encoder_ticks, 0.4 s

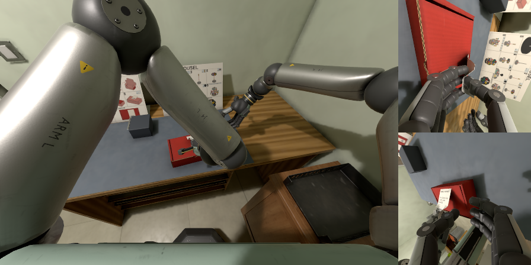R joints 106 34 -122 76 -45 52 -128, 608 -125 148, -18 61 -77, 4 -78 -63, 19, tips 0 -19 145, 23 18 146, 0 18 147, -23 18 146. L joints 124 -18 -125 117 -76 -16 58, 512 8 135, 71 21 -67, 64 18 75, 0, tips 0 7 144, 23 -2 145, 0 -7 147, -23 1 145. Torso joints 736. Base. Head 0 48. Camera 134 -2 611, 67 0 -75, 0 -100 0
3259,2431,662,2912,1541,2642,593,19,0,-19,145,23,18,146,0,18,147,-23,18,146,3457,1843,624,3375,1178,1863,2704,0,0,7,144,23,-2,145,0,-7,147,-23,1,145,736,0,0,2048,2048,2594

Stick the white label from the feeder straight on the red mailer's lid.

3259,2430,662,2912,1541,2642,593,20,0,-20,145,23,18,146,0,18,146,-23,18,146,3430,1857,621,3371,1204,1865,2688,0,0,2,142,23,-3,145,0,0,144,-23,0,145,736,0,0,2048,2048,2594
